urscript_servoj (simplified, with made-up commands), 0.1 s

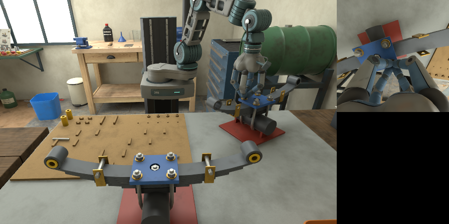R joints -66 37 18 94 0 69 154, 471 343 169, 0 0 -100, -57 -82 0, 4, tips 0 -12 155, 10 0 154, 0 10 155, -12 0 155. Torso joints 591. Base. Camera 1216 36 487, -89 1 -46, 2 100 -2
servoj([-1.1599, 0.6543, 0.3108, 1.6335, -0.0030, 1.1960, 2.6851])
rq_move(249)
set_thumb([0.000, -0.012, 0.155])
set_index([0.010, 0.000, 0.154])
set_middle([0.000, 0.010, 0.155])
set_ring([-0.012, 0.000, 0.155])
set_torso([0.591])
set_base([0.000, 0.000, 0.0000])

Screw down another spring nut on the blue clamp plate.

servoj([-1.1763, 0.6714, 0.3255, 1.6257, -0.0001, 1.1932, 2.8569])
rq_move(255)
set_thumb([0.000, -0.007, 0.152])
set_index([0.003, 0.000, 0.150])
set_middle([0.000, 0.002, 0.150])
set_ring([-0.005, 0.000, 0.151])
set_base([0.000, 0.000, 0.0005])
